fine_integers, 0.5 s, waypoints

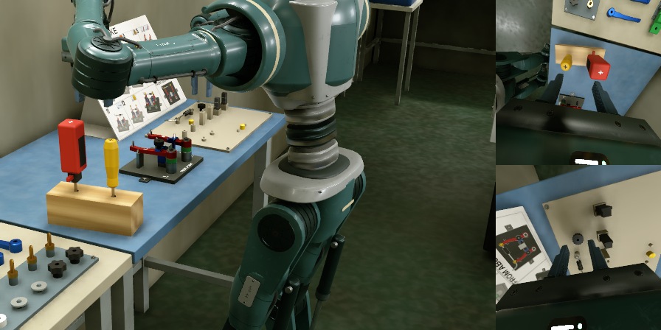R 547 -404 62, -1 1 -100, -99 -16 0, 36. L 312 330 274, 0 0 -100, 99 17 0, 56. Base. Camera -663 1384 734, 46 -80 -39, -86 -52 4
54684,-40390,6227,-23928,20269,214,3619,31220,32958,27389,-20266,-23954,-37,5581,0,0,0

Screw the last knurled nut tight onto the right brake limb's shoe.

54767,-40477,2437,-23973,20228,161,3619,31197,32955,27413,-20266,-23953,-36,5581,-10,8,1
